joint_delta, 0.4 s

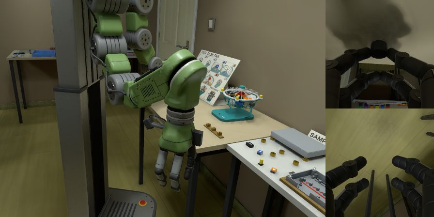R joints 50 -1 43 77 107 163 -13, 352 -518 155, 0 0 -100, 34 94 0, 35, tips 19 -26 146, 18 25 147, -18 25 147, -18 -25 146. L joints 57 3 20 74 118 100 127, 231 660 48, -31 46 -83, -82 -57 0, 19, tips 18 16 146, 18 -19 146, -18 -5 142, -18 7 142. Torso joints 760. Base. Camera 373 -1008 516, -11 93 -36, 99 14 5

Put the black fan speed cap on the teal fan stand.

R500500500500500500500499t500500500i500500500m500500500r500500500 L350454555557428622458485t500485494i500522492m500509496r500492496 B500500500
